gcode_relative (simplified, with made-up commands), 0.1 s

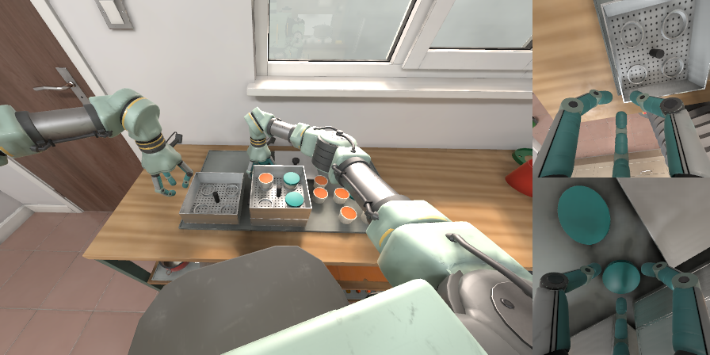R 639 -151 751, 0 0 -100, -100 -9 0, 66, tips 0 -41 147, 35 20 147, -36 21 146. L 525 143 879, 0 0 -100, 1 -100 0, 30, tips 0 23 147, 20 -12 147, -20 -11 146. Base. Camera 104 -22 1296, 66 -19 -73, -28 -96 0

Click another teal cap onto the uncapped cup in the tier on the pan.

T1 G91 G1 X0.2 Y-0.6 Z-2.1 A0.0 B0.0 C0.0 S57.2
T2 G91 G1 X0.0 Y0.0 Z0.0 A0.0 B0.0 C0.0 S30.5
